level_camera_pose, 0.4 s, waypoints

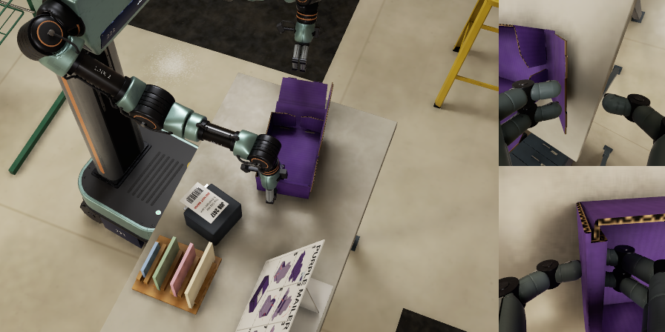R 21 1748 960, 12 99 6, 21 -9 97, 4, tips 0 -8 126, 12 14 130, -12 14 130. L 103 1646 1325, -9 90 -42, 19 43 88, 37, tips 0 28 129, 12 -27 131, -12 -27 131. Base. Camera 1767, -3 86 51, 100 3 0
R505937490512599506521491597004t500500500i500500500m500500500 L526911581491590458519543588037t500500500i500500500m500500500 B500500500

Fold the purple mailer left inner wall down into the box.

R505938490511599507521491597000t500514487i500489495m500488495 L525922578488591459518542589037t500501500
